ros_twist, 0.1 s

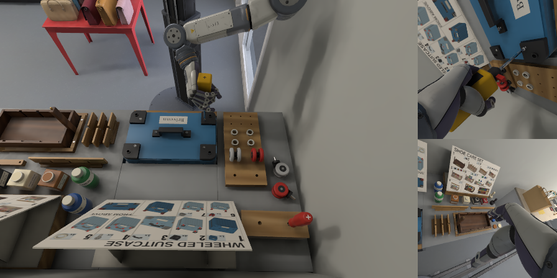R 446 68 465, 0 0 -100, 100 0 0, 96, tips 15 -12 123, 21 106 124, 4 106 125, -13 107 122, -28 104 102. L 248 502 176, -34 85 -40, -90 -16 41, 12, tips 16 -32 122, 26 -79 126, 5 -39 103, -9 -31 91, -20 -35 101. Base. Camera 618 762 723, -38 -30 -87, -63 78 1

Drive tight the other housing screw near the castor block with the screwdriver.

right_twist: {linear: {x: 0.000, y: 0.000, z: 0.000}, angular: {x: 0.00, y: 0.00, z: 0.00}}
right_gripper: {position: 0.096}
right_thumb: {thumb_x: 0.000, thumb_y: 0.000, thumb_z: 0.000}
right_index: {index_x: 0.000, index_y: 0.000, index_z: 0.000}
right_middle: {middle_x: 0.000, middle_y: 0.000, middle_z: 0.000}
right_ring: {ring_x: 0.000, ring_y: 0.000, ring_z: 0.000}
right_little: {little_x: 0.000, little_y: 0.000, little_z: 0.000}
left_twist: {linear: {x: 0.004, y: 0.001, z: -0.028}, angular: {x: 0.00, y: 0.00, z: 0.00}}
left_gripper: {position: 0.000}
left_thumb: {thumb_x: 0.000, thumb_y: 0.000, thumb_z: 0.000}
left_index: {index_x: 0.000, index_y: 0.000, index_z: 0.000}
left_middle: {middle_x: 0.000, middle_y: 0.000, middle_z: 0.000}
left_ring: {ring_x: 0.000, ring_y: 0.000, ring_z: 0.000}
left_little: {little_x: 0.000, little_y: 0.000, little_z: 0.000}
cmd_vel: {linear: {x: 0.000, y: 0.000}, angular: {z: 0.00}}
